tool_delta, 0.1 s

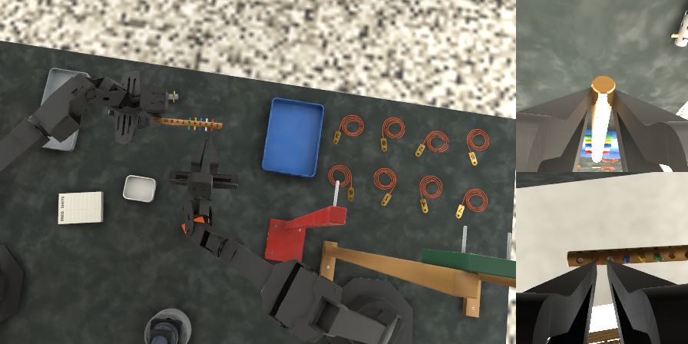R -114 861 206, 6 10 99, -100 -7 6, 7. L -226 848 255, 41 91 -1, 7 -2 100, 13. Camera 965, 0 99 16, 100 0 0

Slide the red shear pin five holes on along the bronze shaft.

R501494504500500499501 L500500500500500500495
